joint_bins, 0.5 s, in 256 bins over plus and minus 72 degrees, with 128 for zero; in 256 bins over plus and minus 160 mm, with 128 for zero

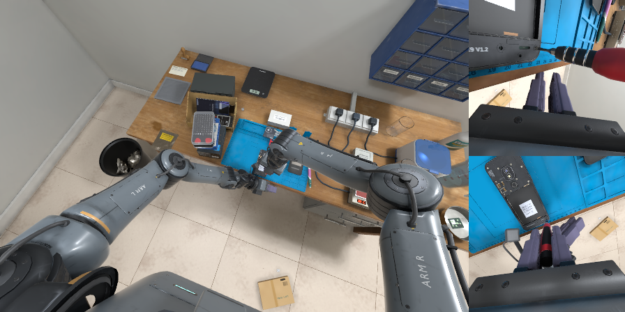R joints 79 7 -121 72 -56 -1 -9, 487 -52 99, 0 1 -100, -23 -97 -1, 19. L joints 50 6 -127 52 13 13 -33, 435 -108 -13, 15 -80 -59, -6 -60 80, 12. Torso joints 529. Camera 213 19 886, 34 12 -93, 34 -94 0

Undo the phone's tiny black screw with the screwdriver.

128 128 128 128 128 128 128 0 128 128 128 128 128 128 128 33 128
